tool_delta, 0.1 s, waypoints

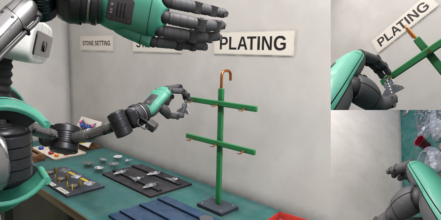R 40 -54 617, 76 1 65, 62 27 -73, 96, tips 15 -12 123, 21 106 124, 4 106 125, -13 107 122, -28 104 102. L 54 187 1184, 71 35 61, -28 93 -21, 39, tips 15 -20 124, 24 -74 125, 6 -74 125, -10 -43 56, -22 -42 51. Base. Camera 497, 0 17 99, 100 0 0

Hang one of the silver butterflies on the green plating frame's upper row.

R500500499500500500500 L500501510505500500486t501489498i499506499m500505499r500500500l501501501 B499500500
